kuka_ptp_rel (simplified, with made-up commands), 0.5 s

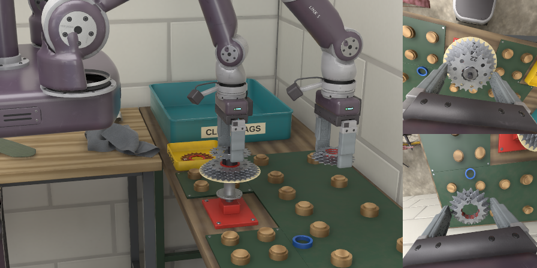R joints 1 51 21 64 0 43 -1, 559 -196 204, 0 0 -100, -1 100 0, 84. L joints -28 41 31 88 0 20 27, 408 3 158, 0 0 -100, 4 100 0, 92. Torso joints 889. Base. Camera -35 -1293 670, 26 91 -33, 96 -28 0

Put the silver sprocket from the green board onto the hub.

R: GRIP(71.8)
L: PTP_REL {A1 0.10, A2 0.75, A3 0.18, A4 -0.44, A5 -0.01, A6 -0.48, A7 -0.09}
L: GRIP(80.0)
